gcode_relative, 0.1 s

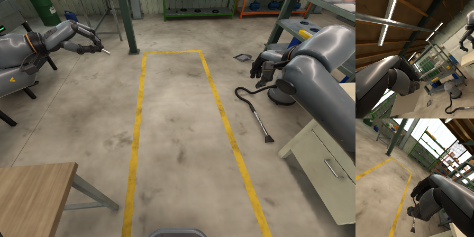R 562 -267 1150, 21 0 -98, 98 -1 21, 26, tips 17 26 124, 25 68 124, 6 69 124, -15 69 121. L 636 265 1223, 44 -63 -64, -36 53 -77, 0, tips 17 -43 123, 24 -55 124, 6 -53 124, -13 -51 120. Base. Head 0 50. Camera 127 -1 1465, 64 0 -77, 0 -100 0

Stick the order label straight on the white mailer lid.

M100 (base) 0.0 0.0 1.1
